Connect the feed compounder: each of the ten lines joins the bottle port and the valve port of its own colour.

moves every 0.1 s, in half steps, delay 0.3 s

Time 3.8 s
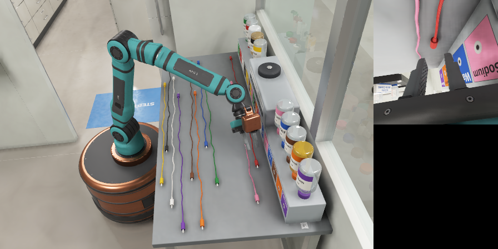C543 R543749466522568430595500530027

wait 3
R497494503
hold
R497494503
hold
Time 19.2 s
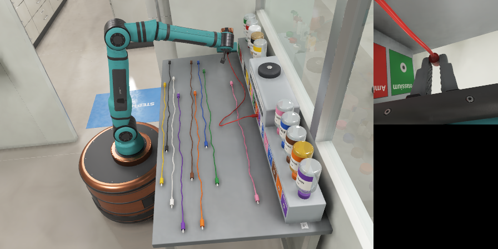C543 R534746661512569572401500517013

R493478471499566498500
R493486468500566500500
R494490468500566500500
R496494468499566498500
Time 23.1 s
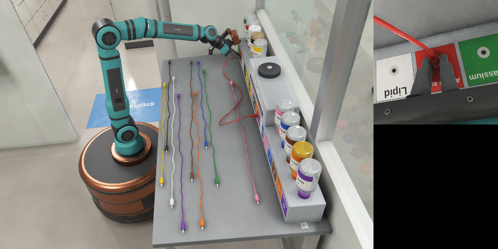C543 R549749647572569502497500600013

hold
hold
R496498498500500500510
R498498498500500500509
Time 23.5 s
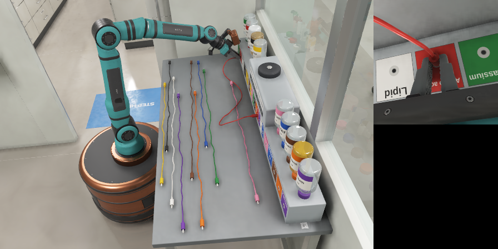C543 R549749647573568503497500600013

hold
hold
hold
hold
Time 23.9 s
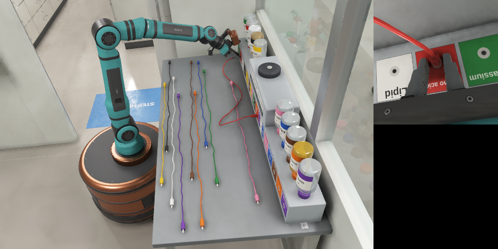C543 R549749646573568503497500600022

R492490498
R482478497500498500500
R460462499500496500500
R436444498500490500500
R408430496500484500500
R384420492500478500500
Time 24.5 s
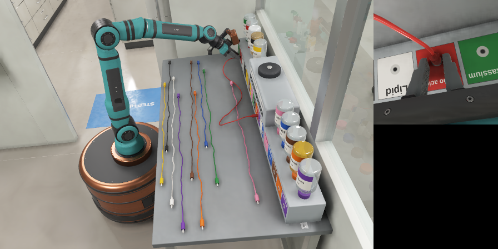C543 R547747646573568503496500600022

R379422483500472500500
R387432466500464500500
R404446452500456500500
R426460441500454500500
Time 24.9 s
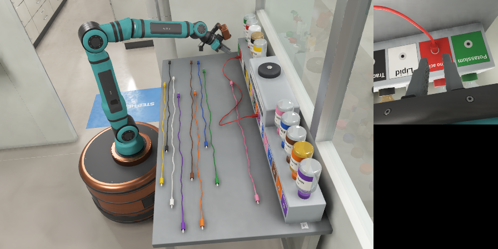C543 R531736646572568510486500599022

R446470436500454500500
R461480434500454500500
R471486428500452500500
R477490423501450498500
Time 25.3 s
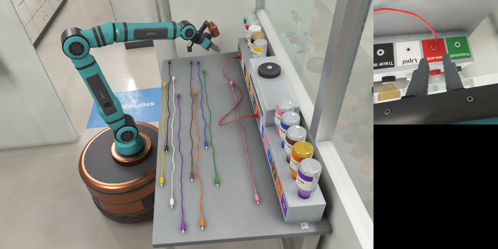C543 R518729637568569527463500593022

R482492412501446498500
R487496403501440498500
R492500394501434498500
R498506391501432499500
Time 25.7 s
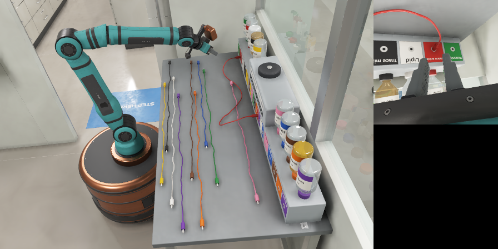C543 R514728625558569544440500580022

R505514391501432499500
R515524392500432500500
R528538399500432500500
R547554408498430501500
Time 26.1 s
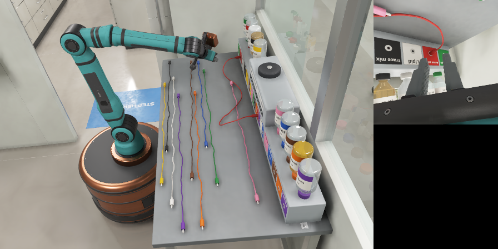C543 R514728608540568562416500554022

R564568423499434503500
R579580443499442502500
R583582465500454502500
R573572486500466500500
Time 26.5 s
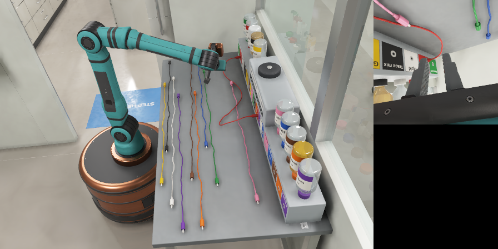C543 R520735593515568572402501519022

R556554497500478500500
R532530502
hold
R504502502
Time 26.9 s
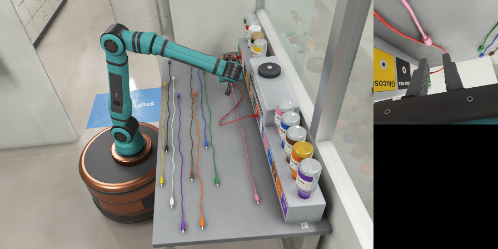C543 R532748588498568573400500498022

hold
hold
hold
hold
R498498502
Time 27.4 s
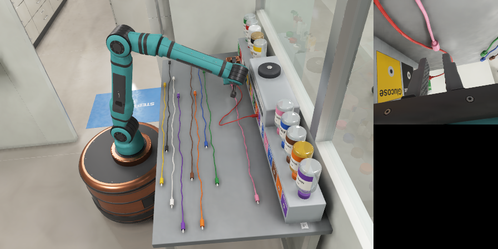C543 R534749589497568573400500496022

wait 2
R497504514
R497514528
R496528546500502500500
R496540556
R496544552
R495540538
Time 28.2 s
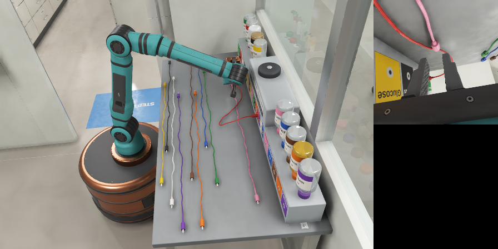C543 R534751591497568573400500496022

R495526522
R498512510
hold
hold
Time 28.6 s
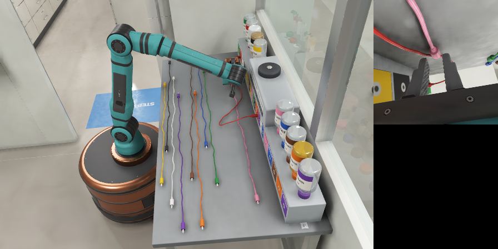C543 R534758599497568573400500497022

R498500500500500500478
hold
hold
hold
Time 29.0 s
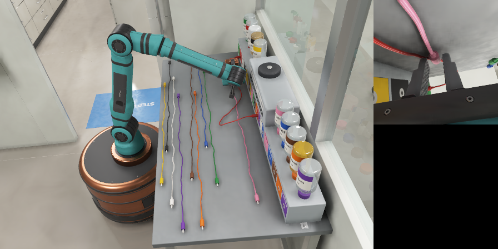C543 R534759600498568573400500497022

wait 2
R498482502500502500500
R498464502500506500500
R498432500500514500500
R498410498500526500500
R500408484500542500500
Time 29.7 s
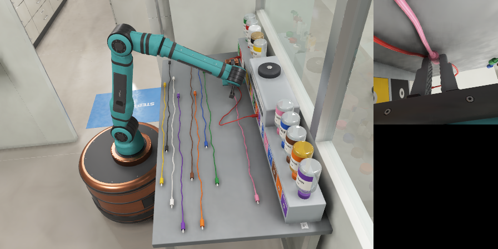C543 R534758600498568573400500497013

R501420466500554500500
R504442448500562498500
R505460434500566498500
R506474426500568498500
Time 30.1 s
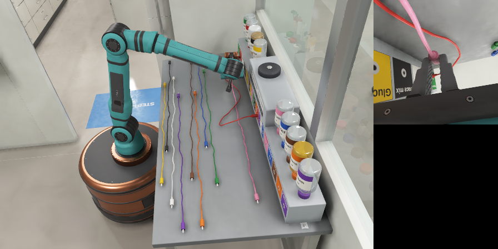C543 R534745598509568573401500512013

R504482420500568500500
R505486416500568500500
R505490416499568498500
R507494414497570500500
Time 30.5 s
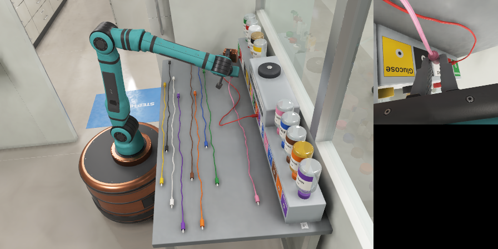C543 R535739588534568565411500546013

R506496415497570500500
R508498414499568499500
R509500415498568499500
R512504419498568499500
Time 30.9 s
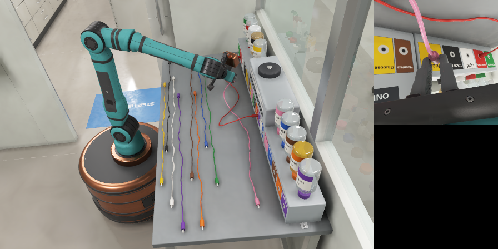C543 R536738577553568551431499572013

R517510425498568499500
R526526442498564499500
R538542459498556499500
R543550479498540500500
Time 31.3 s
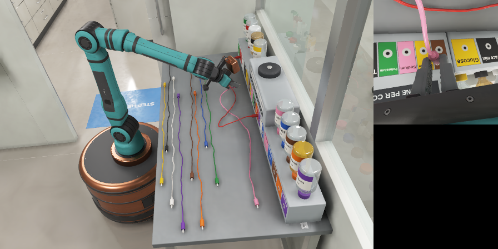C543 R538738562569568525466499594013

R541548493498526500500
R526532498
R514518501
hold
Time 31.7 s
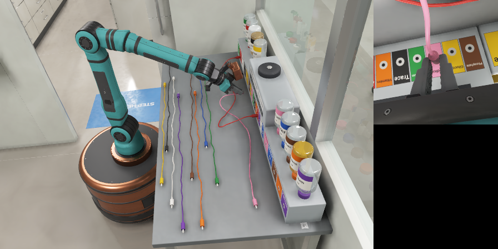C543 R544745555573568504494500600013

hold
hold
hold
hold
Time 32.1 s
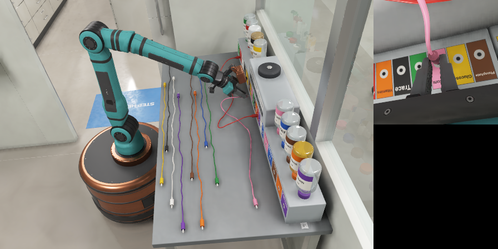C543 R546748555573568501498500600013

hold
hold
hold
hold
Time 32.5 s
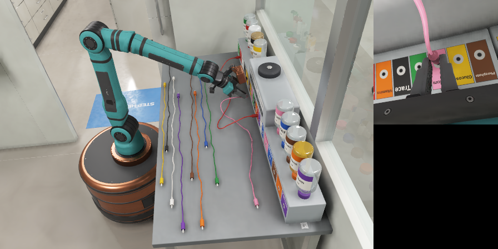C543 R546748555573568501498500600013

hold
hold
hold
hold
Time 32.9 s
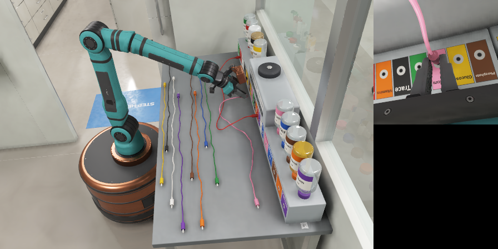C543 R546748555573568501498500600013

hold
R504496500
R510496500500502500500
R518498500
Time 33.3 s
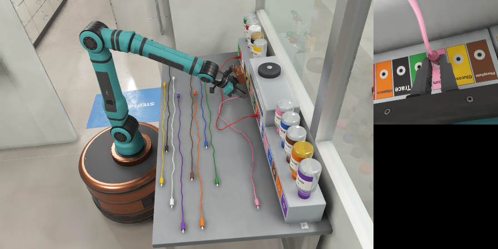C543 R546748555573568501498500600013

R522498502
R524498502
R526498502
R524496502
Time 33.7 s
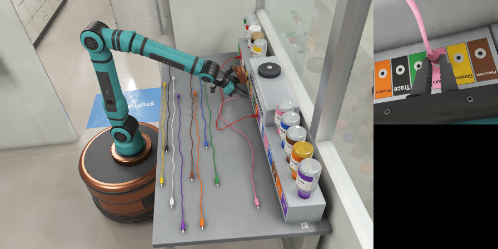C543 R548748555573568501499500600013

R522496502500500498500
hold
hold
hold
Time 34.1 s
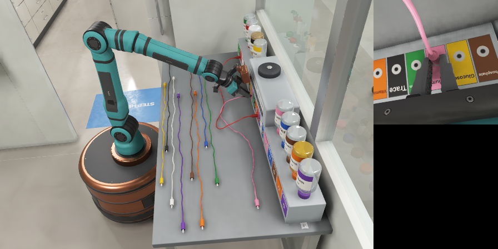C543 R551748555572569500499500600013

hold
R502496502
R498498500
R496498500
hold
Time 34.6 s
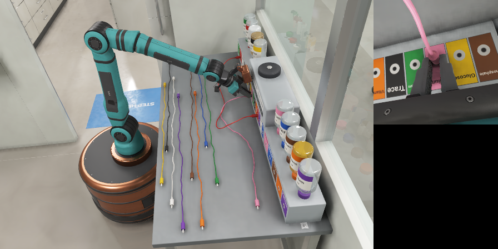C543 R552748555572569500499500600013

hold
hold
hold
R496498502
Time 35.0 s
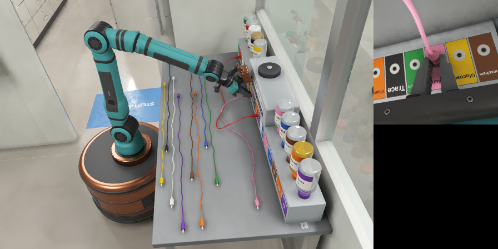C543 R552748555573568501499500600013

R494498500
hold
hold
R498498500500500500500
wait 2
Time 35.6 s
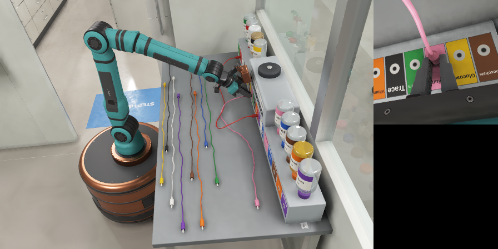C543 R552748555574568500499500600013

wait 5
R498498500500500500510
R498498500500500500509
R496496500
hold
hold
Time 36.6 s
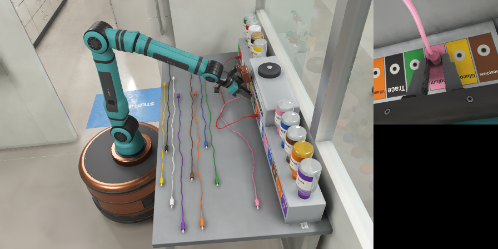C543 R552748555573568501499500600023

R492490500500502500500
R482478500500504500500
R462460500500512500500
R438442496500522500500
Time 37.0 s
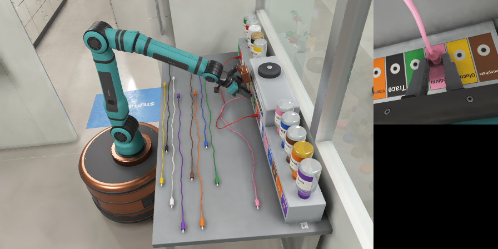C543 R552748555573568501499500600022

R430442467500536500500
R433450421500550500500
R450468374500556500500
R467480345500558500500
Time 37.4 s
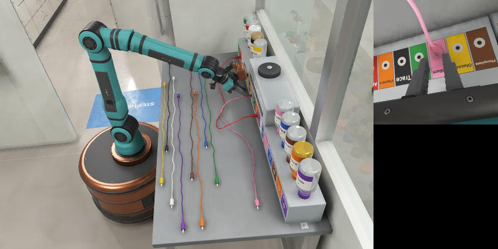C543 R544741554573568493509500600022

R479490330500556500500
R485496326498554501500
R487500323498552501500
R490500324498550501500
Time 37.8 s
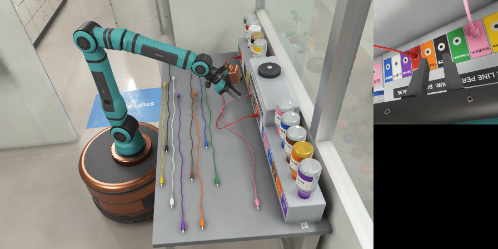C543 R538737533568568472538499592022

R493502323498548501500
R496502324498548501500
R497506324498548501500
R497506326497548500500
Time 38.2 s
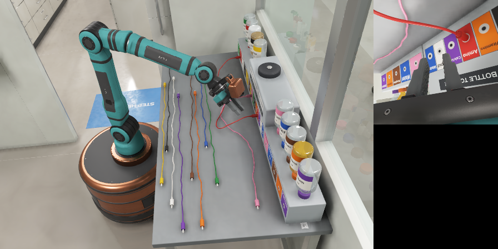C543 R537737509559569457559499581022

R497508326499548499500
R499508327498548499500
R498510328497548500500
R498512329499550502500
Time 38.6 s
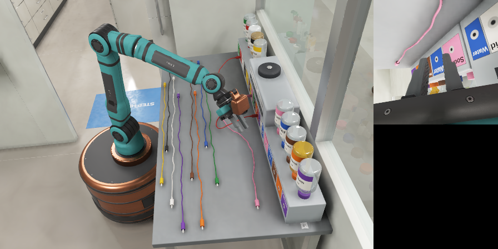C543 R536738481546569444578500563022

R501516330499550502500
R502520332499552502500
R504528340498552499500
R508534353498552499500
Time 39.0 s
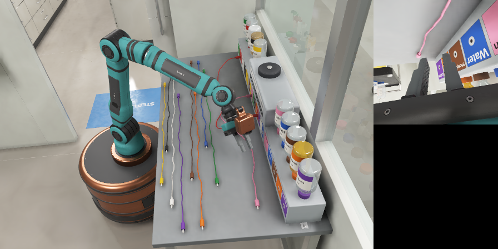C543 R536740454530569434591500541022

R509536379498548500500
R510538410498540502500
R508532445498528502500
hold
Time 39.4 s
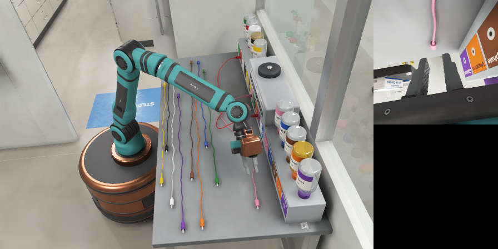C543 R538745427508569428599499510022

hold
hold
hold
hold
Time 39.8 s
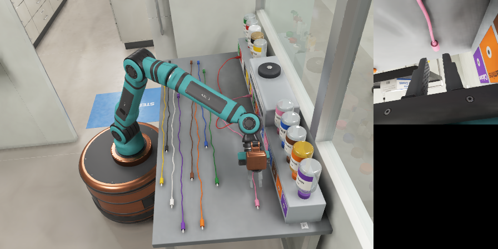C543 R539749420499568427600500498022

hold
hold
R500496502
R502496504
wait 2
R498496502
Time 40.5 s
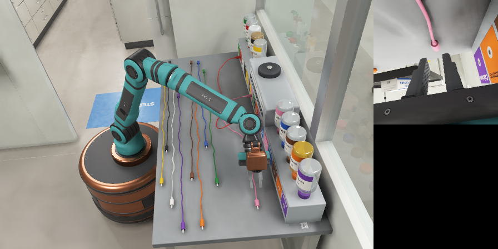C543 R539750420499568427600500498022

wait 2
R498500494
R498506484
R497516470
R497526460
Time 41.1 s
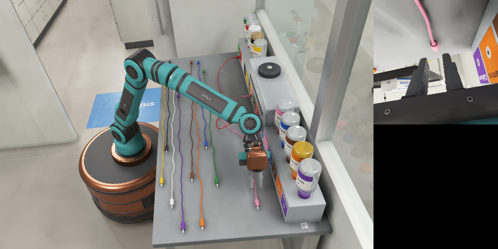C543 R539750420499568427600500498022

R497534456
R497536458
R497534468
R496528478
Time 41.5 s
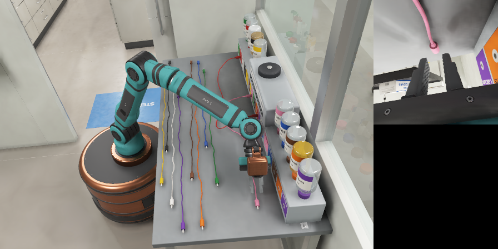C543 R539753415498568427600500498022

R498518488
R498506496
hold
hold
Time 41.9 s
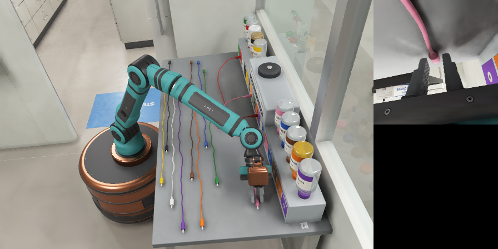C543 R539759410498568427600500498022

R498496502500500500478
hold
hold
hold
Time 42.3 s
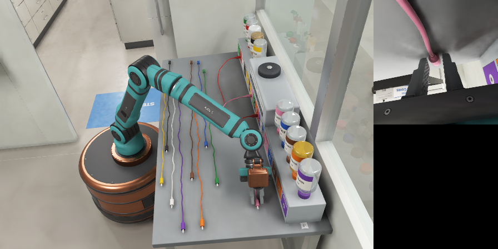C543 R539759409499568427600500498021

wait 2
R498480502
R498460502500496498500
R498428502500486498500
R498406506500472500500
R500404526500456500500
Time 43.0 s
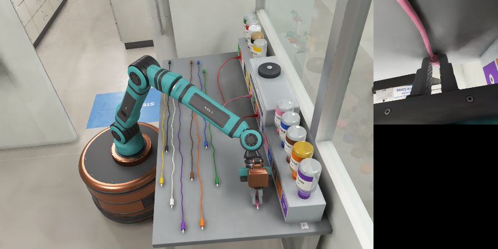C543 R539759409499568427600500498013

R500420552500444500500
R500440578498436498500
R501458596498432498500
R501472606501432498500
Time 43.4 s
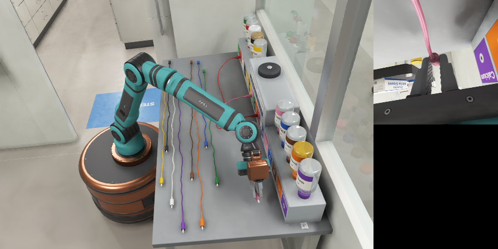C543 R539747410507568427599500510013

R501480614500432500500
R501486619500430500500
R500490622500430500500
R500494623501430498500
